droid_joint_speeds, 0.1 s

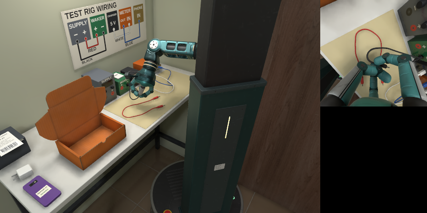R joints -55 -14 102 43 -83 61, 165 273 66, 14 34 -93, 95 -30 4, 16, tips 0 30 106, 9 5 134, -8 5 134. Torso joints 817. Base. Camera -744 390 641, 80 -20 -57, -24 -97 -1

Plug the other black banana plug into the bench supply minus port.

[-0.22, 0.27, -0.15, -0.32, -0.31, -0.81, 0.99, 0.000, 0.000, 0.000, 0.000, 0.000, 0.000, 0.000, 0.000, 0.000, 0.000, 0.000, 0.000, 0.00]
